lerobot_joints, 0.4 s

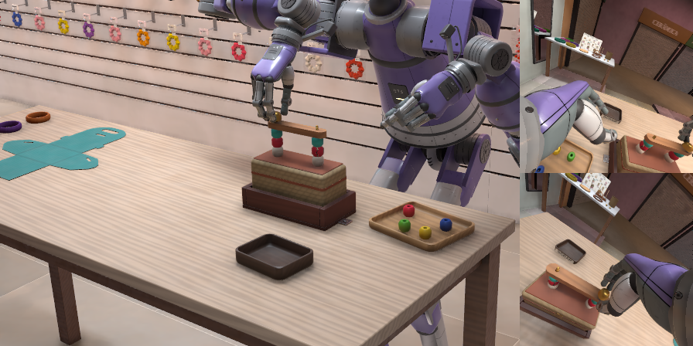R joints 143 23 -93 105 72 -86 85, 539 8 206, -1 1 -100, 100 -4 -1, 29, tips 15 25 124, 24 69 126, 7 69 126, -10 40 66. L joints 54 43 19 125 67 -84 65, 513 259 226, 30 -76 -57, -93 -37 0, 22, tips 15 -21 125, 15 -73 125, 6 -44 74, -10 -40 66. Torso joints 326. Base. Camera 1856 1077 736, -71 -60 -36, -63 77 -5
{"right_j1.pos": 142.9, "right_j2.pos": 22.7, "right_j3.pos": -92.6, "right_j4.pos": 104.6, "right_j5.pos": 72.4, "right_j6.pos": -86.2, "right_j7.pos": 85.0, "right_grip.pos": 31, "right_thumb_x.pos": 15.1, "right_thumb_y.pos": 24.6, "right_thumb_z.pos": 124.3, "right_index_x.pos": 23.6, "right_index_y.pos": 69.2, "right_index_z.pos": 125.9, "right_middle_x.pos": 6.7, "right_middle_y.pos": 68.7, "right_middle_z.pos": 125.5, "right_ring_x.pos": -9.7, "right_ring_y.pos": 40.1, "right_ring_z.pos": 66.0, "left_j1.pos": 53.5, "left_j2.pos": 43.3, "left_j3.pos": 19.1, "left_j4.pos": 125.1, "left_j5.pos": 67.3, "left_j6.pos": -83.8, "left_j7.pos": 64.7, "left_grip.pos": 23, "left_thumb_x.pos": 15.1, "left_thumb_y.pos": -21.2, "left_thumb_z.pos": 124.6, "left_index_x.pos": 15.2, "left_index_y.pos": -72.6, "left_index_z.pos": 125.3, "left_middle_x.pos": 6.2, "left_middle_y.pos": -43.6, "left_middle_z.pos": 73.9, "left_ring_x.pos": -10.1, "left_ring_y.pos": -40.3, "left_ring_z.pos": 66.1, "t1.pos": 326.0, "forward.pos": 0.0, "left.pos": 0.0, "turn_left.pos": 0.0}

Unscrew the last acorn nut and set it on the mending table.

{"right_j1.pos": 146.2, "right_j2.pos": 10.2, "right_j3.pos": -97.3, "right_j4.pos": 92.6, "right_j5.pos": 79.7, "right_j6.pos": -103.3, "right_j7.pos": 115.7, "right_grip.pos": 14, "right_thumb_x.pos": 15.1, "right_thumb_y.pos": 31.2, "right_thumb_z.pos": 124.4, "right_index_x.pos": 23.6, "right_index_y.pos": 60.1, "right_index_z.pos": 126.0, "right_middle_x.pos": 6.7, "right_middle_y.pos": 61.3, "right_middle_z.pos": 125.6, "right_ring_x.pos": -9.7, "right_ring_y.pos": 40.1, "right_ring_z.pos": 66.1, "left_j1.pos": 53.6, "left_j2.pos": 43.4, "left_j3.pos": 19.0, "left_j4.pos": 125.2, "left_j5.pos": 67.3, "left_j6.pos": -83.8, "left_j7.pos": 64.9, "left_grip.pos": 23, "left_thumb_x.pos": 15.2, "left_thumb_y.pos": -20.8, "left_thumb_z.pos": 124.6, "left_index_x.pos": 15.0, "left_index_y.pos": -72.7, "left_index_z.pos": 125.3, "left_middle_x.pos": 6.1, "left_middle_y.pos": -43.4, "left_middle_z.pos": 73.2, "left_ring_x.pos": -10.1, "left_ring_y.pos": -40.3, "left_ring_z.pos": 66.2, "t1.pos": 325.4, "forward.pos": -0.1, "left.pos": 0.1, "turn_left.pos": 0.0}
